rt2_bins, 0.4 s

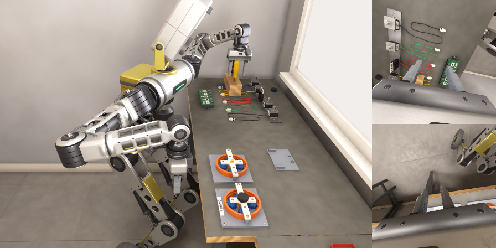R 290 -360 116, 0 0 -100, -54 84 0, 30. L 222 408 215, 0 0 -100, -87 -50 0, 60. Base. Camera 618 -1016 773, -36 78 -51, 90 44 4

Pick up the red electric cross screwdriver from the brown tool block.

0 128 128 128 128 128 128 186 102 200 141 129 129 127 116 128 128 128
